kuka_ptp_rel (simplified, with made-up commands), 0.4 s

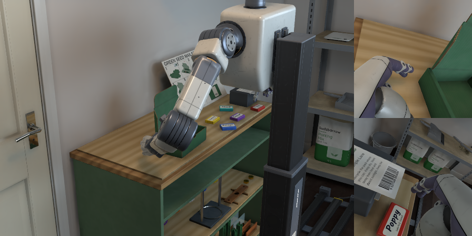R joints -17 12 43 107 -8 -74 66, 279 -612 82, 19 -3 -98, -12 -99 1, 92, tips 15 -7 124, 24 100 125, 6 100 125, -10 40 67, -21 39 59. L joints -14 56 -39 109 -11 3 115, 353 157 87, 3 -85 -53, -100 -7 5, 96, tips 15 12 123, 23 -106 124, 6 -107 125, -10 -40 66, -22 -39 60. Torso joints 888. Base. Camera -677 1542 903, 53 -76 -38, -82 -57 0

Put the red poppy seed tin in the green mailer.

R: PTP_REL {A1 0.78, A2 -0.34, A3 -2.59, A4 -9.36, A5 -1.76, A6 9.52, A7 1.99}
R: GRIP(80.2)
R: SET_thumb({thumb_x 0.1, thumb_y 6.7, thumb_z 0.1})
R: SET_index({index_x 0.0, index_y -5.8, index_z 0.2})
R: SET_middle({middle_x 0.3, middle_y -7.1, middle_z 0.6})
L: PTP_REL {A1 -0.06, A2 -0.03, A3 0.07, A4 -0.12, A5 0.00, A6 0.15, A7 -0.02}
